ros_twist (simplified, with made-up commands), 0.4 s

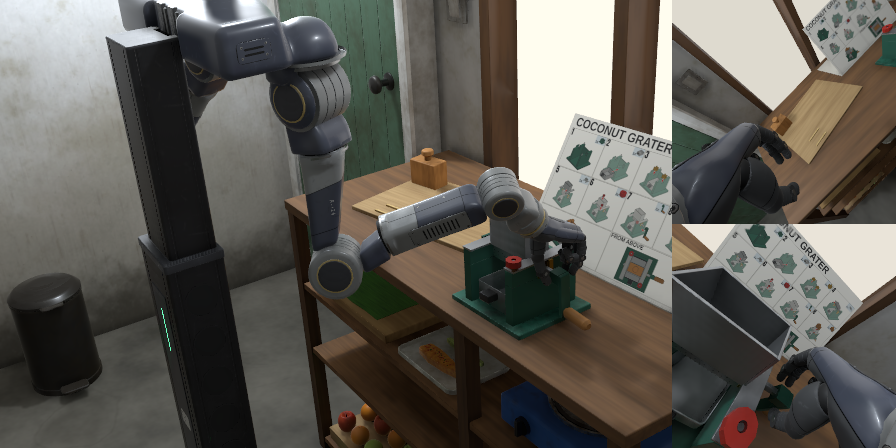R 452 -373 116, 10 -4 -99, 99 3 10, 37, tips 15 21 124, 24 73 125, 6 73 125, -10 41 65, -21 40 59. L 303 333 307, 0 0 -100, -98 20 0, 33, tips 15 -23 124, 23 -71 126, 7 -71 126, -10 -41 66, -21 -39 60. Base. Camera -478 -1396 870, 40 82 -42, 87 -48 -10

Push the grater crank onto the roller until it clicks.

right_twist: {linear: {x: 0.001, y: -0.003, z: 0.061}, angular: {x: 0.21, y: 0.01, z: -0.07}}
right_gripper: {position: 0.027}
right_thumb: {thumb_x: 0.000, thumb_y: 0.011, thumb_z: 0.000}
right_index: {index_x: 0.002, index_y: -0.017, index_z: 0.000}
right_middle: {middle_x: 0.001, middle_y: -0.015, middle_z: 0.000}
right_ring: {ring_x: 0.000, ring_y: -0.003, ring_z: 0.002}
right_little: {little_x: 0.001, little_y: -0.003, little_z: 0.004}
left_twist: {linear: {x: 0.000, y: 0.000, z: 0.000}, angular: {x: 0.00, y: 0.00, z: 0.00}}
left_gripper: {position: 0.033}
left_thumb: {thumb_x: 0.000, thumb_y: 0.000, thumb_z: 0.000}
left_index: {index_x: 0.000, index_y: 0.000, index_z: 0.000}
left_middle: {middle_x: 0.000, middle_y: 0.000, middle_z: 0.000}
left_ring: {ring_x: 0.000, ring_y: 0.000, ring_z: 0.000}
left_little: {little_x: 0.000, little_y: 0.000, little_z: 0.000}
cmd_vel: {linear: {x: 0.000, y: 0.000}, angular: {z: 0.000}}
